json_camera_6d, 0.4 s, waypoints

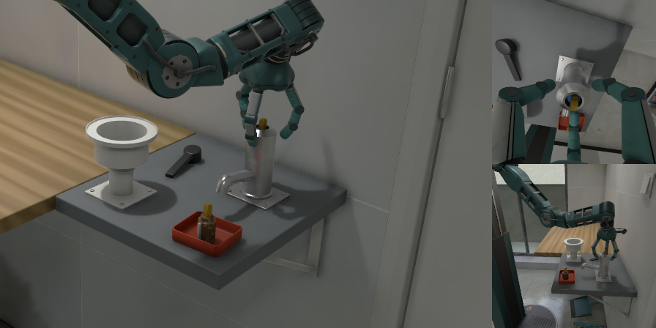R 30 -61 1513, -7 90 44, 60 39 -70, 67, tips 0 -42 152, 36 21 152, -36 21 152. Base. Camera 1606, 8 -90 -43
{"arm": {"position": [0.030, -0.061, 1.513], "rotation": [0.794, -0.213, 0.570, 0.604, 0.388, -0.697], "gripper": 0.067, "thumb": [0.000, -0.042, 0.152], "index": [0.036, 0.021, 0.152], "middle": [-0.036, 0.021, 0.152]}, "base": [0.000, 0.000, 0.000]}

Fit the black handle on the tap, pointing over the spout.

{"arm": {"position": [0.030, -0.105, 1.494], "rotation": [0.914, -0.143, 0.378, 0.401, 0.451, -0.797], "gripper": 0.069, "thumb": [0.000, -0.043, 0.153], "index": [0.037, 0.021, 0.152], "middle": [-0.037, 0.021, 0.152]}, "base": [0.000, 0.000, 0.000]}
